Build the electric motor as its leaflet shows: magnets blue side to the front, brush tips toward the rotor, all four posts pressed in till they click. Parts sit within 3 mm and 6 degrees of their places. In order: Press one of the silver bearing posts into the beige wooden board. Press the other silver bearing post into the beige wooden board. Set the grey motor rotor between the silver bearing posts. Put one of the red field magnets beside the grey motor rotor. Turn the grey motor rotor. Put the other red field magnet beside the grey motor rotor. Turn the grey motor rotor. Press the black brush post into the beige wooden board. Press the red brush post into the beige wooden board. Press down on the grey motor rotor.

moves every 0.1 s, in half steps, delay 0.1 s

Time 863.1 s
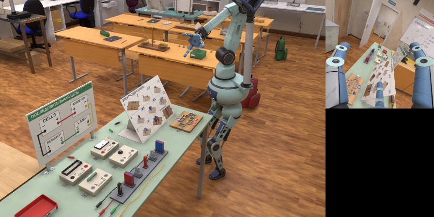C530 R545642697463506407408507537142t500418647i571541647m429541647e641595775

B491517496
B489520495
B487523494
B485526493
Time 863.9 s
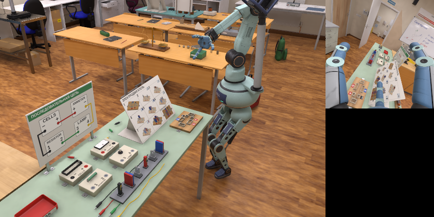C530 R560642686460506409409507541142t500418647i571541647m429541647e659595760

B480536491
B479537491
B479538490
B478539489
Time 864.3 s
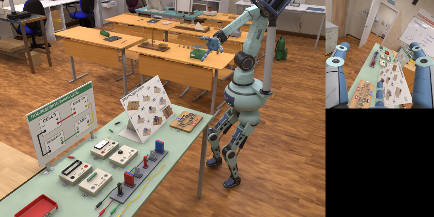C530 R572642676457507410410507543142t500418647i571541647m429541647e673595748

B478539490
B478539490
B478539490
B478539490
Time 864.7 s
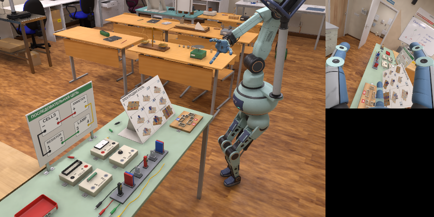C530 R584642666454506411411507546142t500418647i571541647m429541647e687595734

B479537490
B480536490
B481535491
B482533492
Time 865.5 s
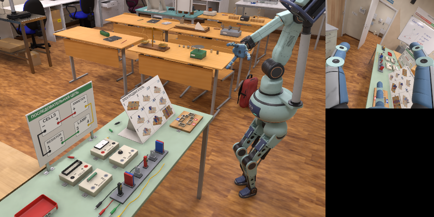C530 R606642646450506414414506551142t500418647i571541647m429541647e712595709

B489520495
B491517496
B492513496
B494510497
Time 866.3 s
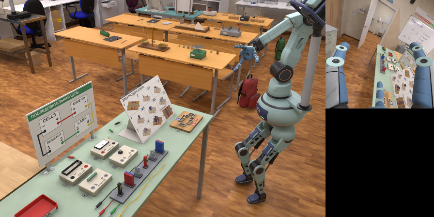C530 R614642637448507415415506553142t500418647i571541647m429541647e722595698

B505506502
B508510503
B510513503
B513516503
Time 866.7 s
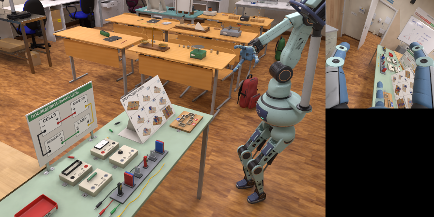C530 R613642635448506415415507552142t500418647i571541647m429541647e720595695

B515519504
B517521505
B519524506
B521526507
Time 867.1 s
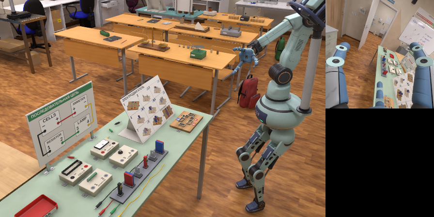C530 R609642625449506414414507551142t500418647i571541647m429541647e716595686

B523529507
B525531507
B526533508
B527534508
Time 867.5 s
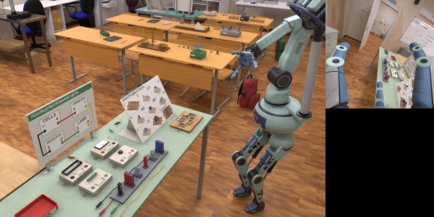C530 R604642608451506413413507549142t500418647i571541647m429541647e709595673

B528536508
B529537509
B530538510
B531538509
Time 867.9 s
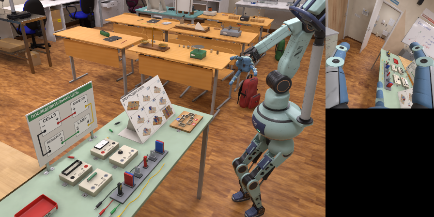C530 R598642588453506412412507547142t500418647i571541647m429541647e702595655

B532540509
B532540509
B531540510
B532540510
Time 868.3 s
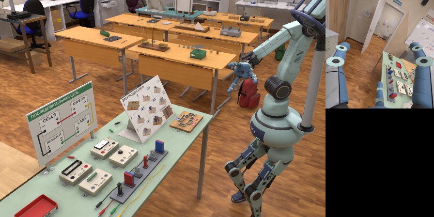C530 R592642565456507411411507545142t500418647i571541647m429541647e694595636

B531539509
B531538509
B530538509
B529537509
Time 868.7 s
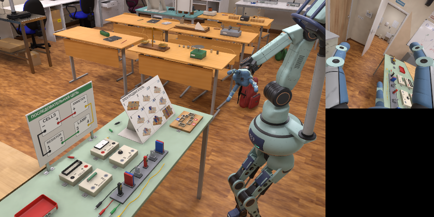C530 R586642543458507409410507542142t500418647i571541647m429541647e686595616

B527535508
B526533508
B525531508
B524529507
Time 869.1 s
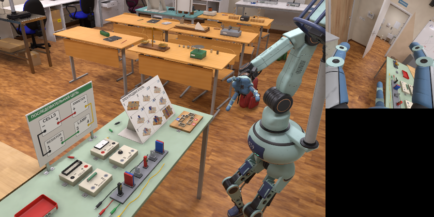C530 R582642522461507408408507540142t500418647i571541647m429541647e680595598

B522527506
B519524506
B517522505
B515519504
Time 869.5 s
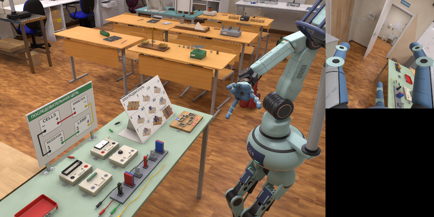C530 R579642505463507407408507538142t500418647i571541647m429541647e675595581

B514516504
B512514504
B509511503
B506508502
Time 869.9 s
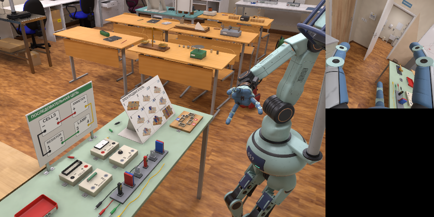C530 R577642496464507407407507537142t500418647i571541647m429541647e673595575

B503504501
hold
hold
R499502502
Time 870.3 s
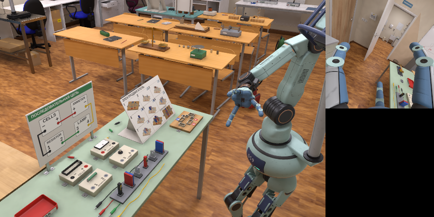C530 R577642493464507407407507536142t500418647i571541647m429541647e672595572

R500510500e500508500
R501524498e502522501
R502536501e502536501
R504542501500500500500e500542500
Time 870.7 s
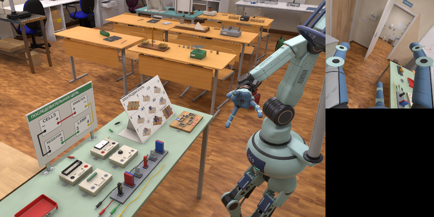C530 R577645493464507407407507536142t500418647i571541647m429541647e672597572

R502548501e496542499
R498548499e494540498
R498542499e496540499
R500540500e498538499
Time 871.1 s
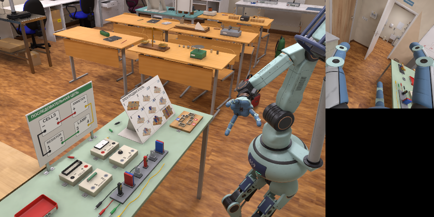C530 R577656494464507407407507536142t500418647i571541647m429541647e671605572

R500536500e500538500
R498538499e498538499
R498540499e498538499
R500540500e498538499
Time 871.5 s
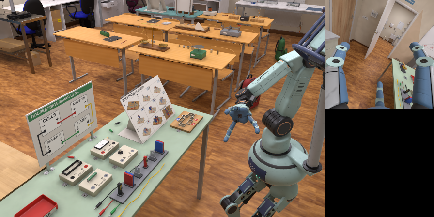C530 R577664494464507407407507536142t500418647i571541647m429541647e671614572

R500536500e500538500
R498538499e498538499
R498542499e498540499
R500542500e499542497
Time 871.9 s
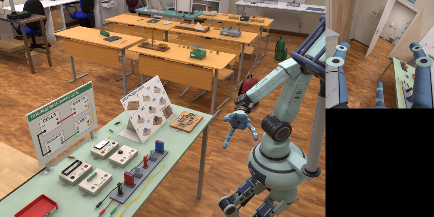C530 R577672494464507407407507536142t500418647i571541647m429541647e670622572

R500540500e501542498
R500536500e504544500
R500528500e513546501
R502516501e510532502
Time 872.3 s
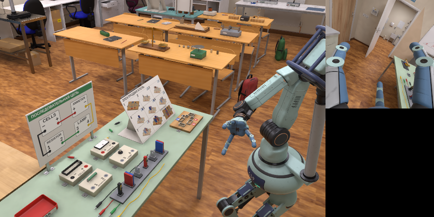C530 R577681493464507407407507536142t500418647i571541647m429541647e671631571

hold
hold
hold
hold
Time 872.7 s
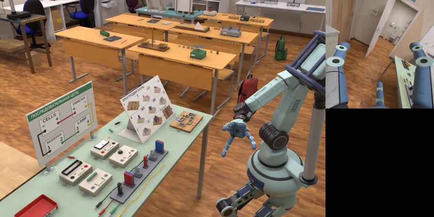C530 R577683494464507407407507536142t500418647i571541647m429541647e672635572

hold
R496502500501500498500t500511500i491495500m509495500
R490502503504502495500t500512500i490494500m510494500
R481504506505506491500t500511499i491495499m509495499
R472504506509508488500t500507499i491495499m509495499
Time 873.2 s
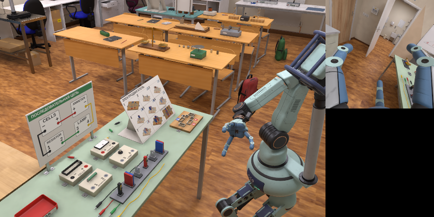C530 R576683494464508407407508537130t500427647i563536647m437536647e672635571

R460506509512508481500t500506500i490495500m510495500
R452508509515512478500t500505500i489494500m511494500
R448510512516514476500t500506500i489494500m511494500
R448512512516514476500t500507500i490494500m510494500
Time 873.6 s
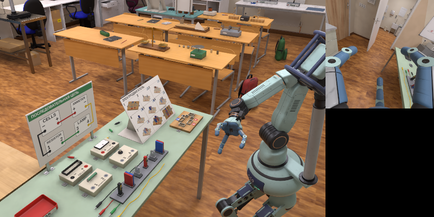C530 R568685496460521411412516544107t500436647i552530647m448530647e670634570

R446512514515516478500t500508500i490494500m510494500
R446512514515518478500t500508500i490494500m510494500
R446512512515518478500t500509500i490494500m510494500
R446514512515518478500t500509500i490494500m510494500
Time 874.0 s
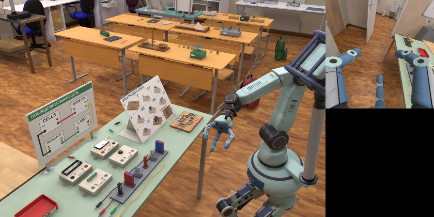C530 R556688499455538419421526556081t500445647i539523647m461523647e664634568

R446516512512518479500t500511500i490494500m510494500
R447516510512520481500t500512500i491494500m509494500
R447516510513520482500t500512500i496497500m504497500
R447518510513520483500t500512500i496498500m504498500
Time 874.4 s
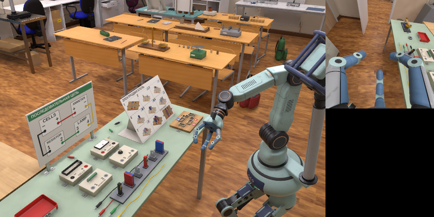C530 R544692502452553430434532568055t500458647i528516647m472516647e655633566

R447520510511520483500t500502500i495498499m505498499
R450520509510520485500t500510497i483491494m517491494
R449520511510522485500t500503499i496498499m504498499
R450520509510522485500t500513497i489493495m511493495
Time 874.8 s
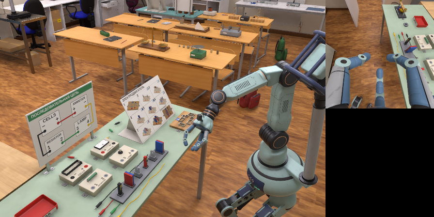C530 R533696504451564442449533579036t500468646i520512645m480512645e645633564

R448522508511522487500t500500502i509505503m491505503
R448524508511524489500
R450524509511524489500
R452524508511524489500i504502501m496502501
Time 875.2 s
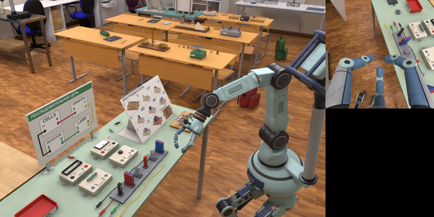C530 R521701506449574455466531589033t500474646i520512645m480512645e634635561

R450524507511524489500
R450526507510526491500
R451526505512528492500
R454528504512528492500
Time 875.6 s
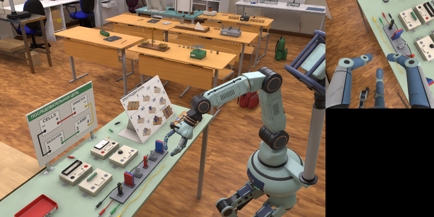C530 R509708509449582473488525596039t500472647i524514646m476514646e619640555

R454530504513528494500
R454530504512528496500
R454528504513530499500
R456530503513530499500
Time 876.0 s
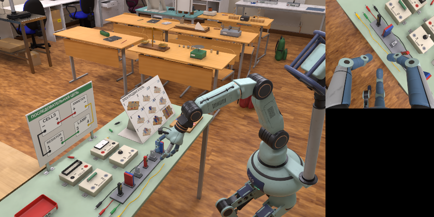C530 R499714510450586491510516598040t500472647i524514646m476514646e608647549

R459530502513530501500
R463530503515530501500
R467530502514528503500
R470528501511526504500
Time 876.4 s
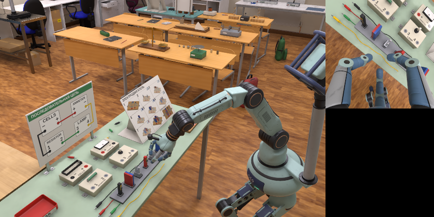C530 R491720511450586509529507595040t500472647i524514646m476514646e600654544

R474524501509522504500
R480520501509516504500
R489512500507510503500
R494508500504506501500
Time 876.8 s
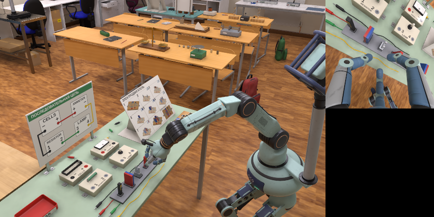C530 R486725512451584523544501590040t500472647i524514646m476514646e593662538

hold
R499502502500502500500
hold
hold
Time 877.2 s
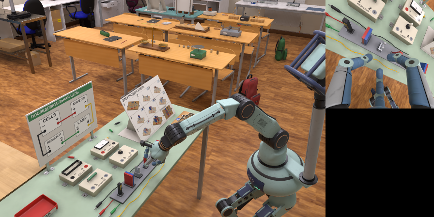C530 R485726512452584526547500588040t500472647i524514646m476514646e591664537

R494506504
R488512510500502500500
R480524518
R473536522500504500500
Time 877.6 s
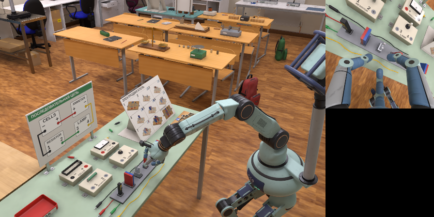C530 R484727513452584526548500588040t500472647i524514646m476514646e590665537

R467546524
R466552523500502500500
R466554521
R469552520t500506500i495497500m505497500
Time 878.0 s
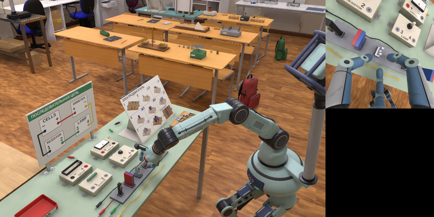C530 R477737518453584527550500587040t500472647i524514646m476514646e585671538

R472546517i491495500m509495500
R478536513t500506500i496498500m504498500
R486526508t500505500i495498500m504498500
R492514505t500505498i496497498m504498498
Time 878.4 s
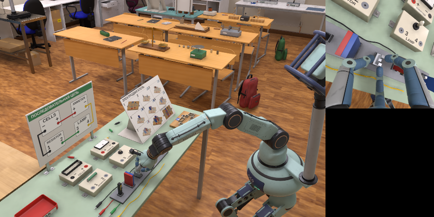C530 R471747522453584527550500587027t500478647i518510647m482510647e579677538

R497506503t500511495i486492493m514492493
Rt500516492i479488488m521488488
Rt500514493
Ri491492494m509492494
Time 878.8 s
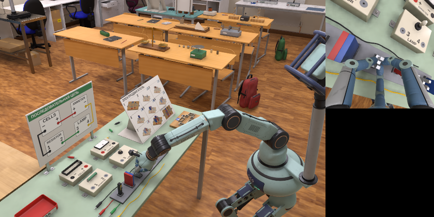C530 R470749523453584527550500587006t500486644i507506642m493506642e578679538

Rt500520488i483487486m517487487
Rt500522486i481485483m519486484
Rt500523486i480484483m520484483
Ri478485481
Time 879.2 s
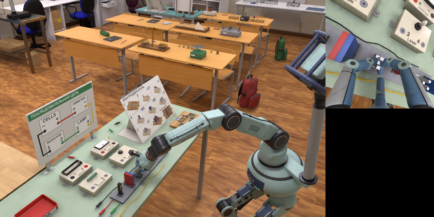C530 R470749523453584527550500587003t500487644i506505642m495506642e579678538

hold
Rm522485481
hold
R500490500
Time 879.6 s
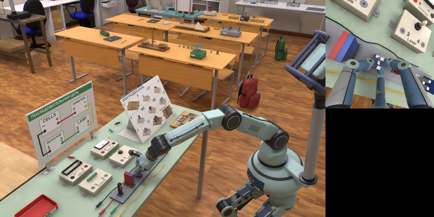C530 R470749523453584527550500587003t500488644i506506642m495506642e579678538

R500478500
R500460500
R501444503
R507426520499500497500
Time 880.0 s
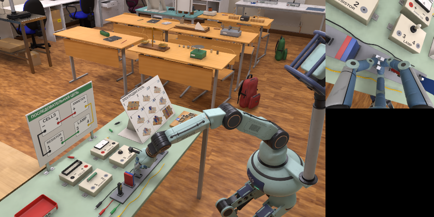C530 R470742523452584527550500587003t500488644i506506642m495506642e579677539

R514418542
R523428564498498495500
R531440582497498492500
R536456593494498493500t500517489i477488482
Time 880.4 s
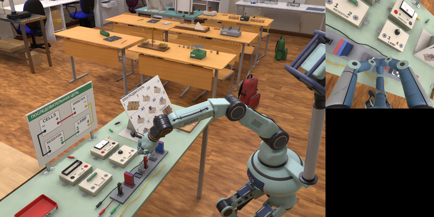C530 R474727533455585526549500587000t500492642i506502641m497503640e584669544

R539466596496496494500
R534478579498498495500t500495505i503504506m494503507
R517492539i503504505
Rt500498503i501503504m497502505
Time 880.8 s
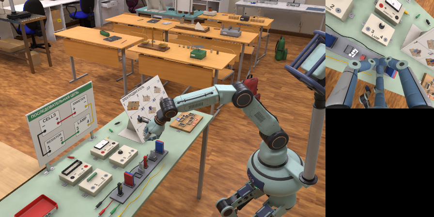C530 R481720551457587522547501588001t500490645i507503644m494504644e593656553

R498500499500500500500t500503501i497499501m502499501
Rt500505500m504497500
R500500500t500505500i496498500m504497500
Rt500505500
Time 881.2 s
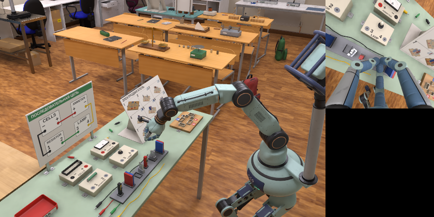C530 R481720551457587522547501588001t500491647i507504647m493504647e593656554

Rt500503498i495497497m504498497
R500500496t500495499i502501498m498501498
R499502491500502500500t500485499i512507499m488507499
R498508482499504497500t500484500i517510500m483510500
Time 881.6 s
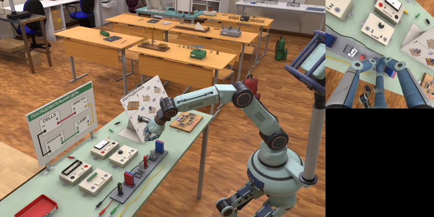C530 R481720551457587522548501588003t500489647i508504646m492504647e593656554

R497512473500504496500t500486500
R496516464500506496500t500492500i509505500
R495518457497508497500
R495520456497508497500
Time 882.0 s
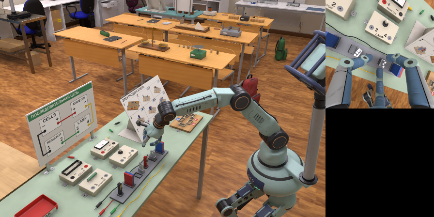C530 R481723544460589523551500586038t500473647i523513647m477513647e590659551

R495520456498508495500
R496520454500508496500
R498520454499508497500
R499520457499508497500
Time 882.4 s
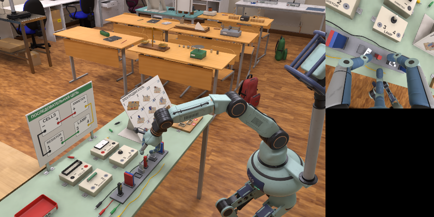C530 R480728534465590524556500583040t500472647i524514647m476514647e585666547

R497520463499508497500
R497520469499506497500
R500516477499504497500
R501508485
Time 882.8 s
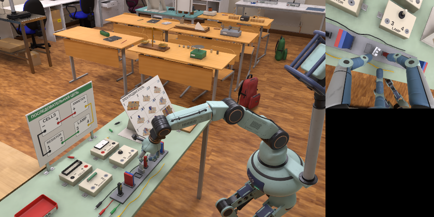C530 R480732527468591525561499580040t500472647i524514647m476514647e582672542

R498506493500502500500
R499502497
hold
hold
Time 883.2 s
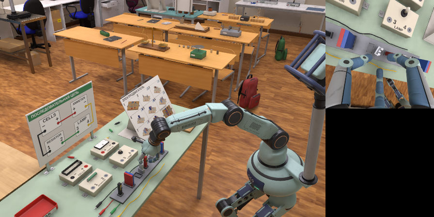C530 R480733525468591526562499579040t500472647i524514647m476514647e581674541

R497506501
R494514504
R490526509
R488538510498500499500
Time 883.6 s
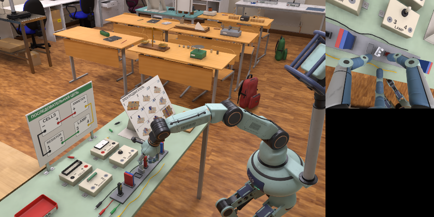C530 R479735526468591526562499579040t500472647i524514647m476514647e580675541

R485546511
R484546513t500505500i496498500m505497500
R485538511
R488532508t500505500i496498500m505497500
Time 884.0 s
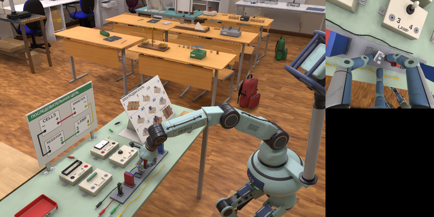C530 R476744528469592525562499579035t500474647i523513647m478513647e577678542

R492522505499500502500t500505500i496497500m505497500
R496514505t500505500i496497500
Rt500502500i498499500m502499499
Rt500506498i492496497m509495496
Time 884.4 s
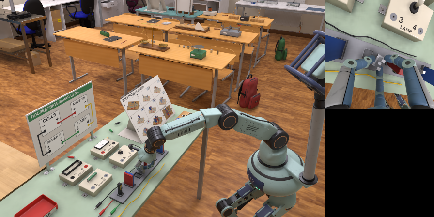C530 R474749530468592525562500579023t500481647i518510647m483510647e576680542

Rt500501500i499500500m502499500
Rt500507497i491495496m509495496
Rt500503501i498499501m501499501
Ri498499501m502499501
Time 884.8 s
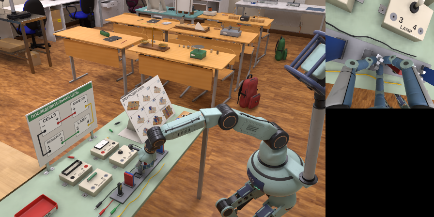C530 R474749529468592525562500579012t500485645i512507645m489506645e576680542

Rt500497501i499499502m496502502
Ri497498501
Ri496497500
Ri495497500
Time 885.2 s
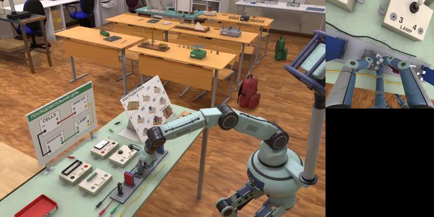C530 R474748529468592525562500579014t500483647i511507647m487508647e576680542

Ri495497500
Ri495497500
Rt500508497i490494494m510494495
Rt500519491i479487483m523486485
